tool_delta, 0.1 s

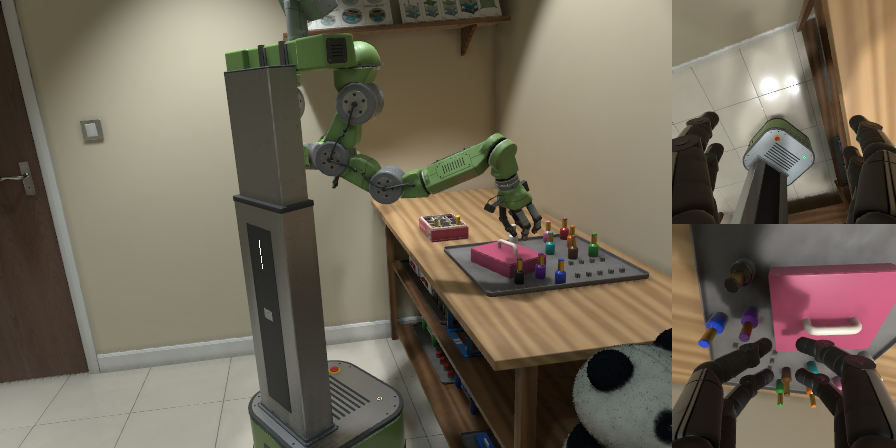R 490 453 1374, 34 93 15, -40 -1 92, 23, tips 18 -19 147, 18 20 146, -18 19 146, -18 -19 147. L 34 434 2116, 0 100 0, 97 0 -23, 126, tips 18 74 147, 18 -74 147, -18 -74 147, -18 74 147. Base. Camera 581, -2 27 96, 100 8 0

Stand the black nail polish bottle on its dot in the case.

R529464489500502499501t500500500i500500500m500499500r500500500 L500500500500500500500 B500500500
